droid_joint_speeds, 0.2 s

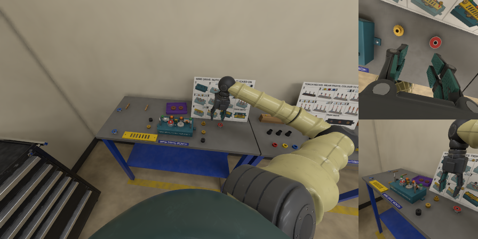R joints 141 107 43 121 -99 -99 -118, 473 -599 121, 0 1 -100, -67 -74 -1, 53. Torso joints 701. Base. Head -35 45. Camera 117 -48 702, 58 -40 -71, -57 -82 0

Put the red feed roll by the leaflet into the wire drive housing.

[-0.12, 0.31, 0.03, -0.12, -0.27, 0.04, -0.37, 0.52, 0.000, 0.000, 0.000, 0.00, 0.00, 0.00]
